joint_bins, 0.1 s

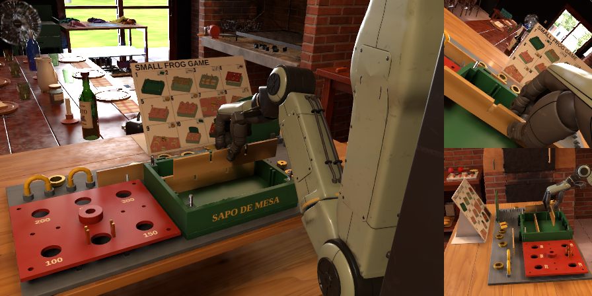R joints 3 -8 136 13 -79 -13, 517 46 153, 23 5 -97, 95 23 23, 1, tips 19 47 148, 31 66 149, 8 66 149, -13 52 68. Torso joints 789. Base. Camera -282 308 522, 88 -27 -39, -28 -96 3

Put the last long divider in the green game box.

128 128 128 128 128 128 0 128 128 128 128 128 128 128 128 128 128 128 128 128 128 128 128
